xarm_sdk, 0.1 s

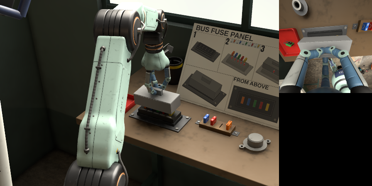R 545 -50 126, -1 -3 -100, -84 -55 3, 6, tips 0 -8 145, 6 2 145, -17 10 146. Base. Camera -704 -264 866, 84 19 -51, 18 -98 -6
arm.set_servo_cartesian([545.3, -49.9, 125.7, 178.5, -1.4, -56.7])
arm.set_gripper_position(39)
arm.move_thumb(0.0, -7.6, 144.6)
arm.move_index(6.0, 1.5, 145.3)
arm.move_middle(-17.3, 9.7, 146.3)
base.move(0.0, 0.0, 0.0)

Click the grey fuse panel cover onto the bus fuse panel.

arm.set_servo_cartesian([548.1, -50.0, 112.3, 178.7, -1.8, -56.5])
arm.set_gripper_position(68)
arm.move_thumb(0.0, 9.4, 133.8)
arm.move_index(-17.9, -7.6, 128.2)
arm.move_middle(9.8, -7.1, 128.3)
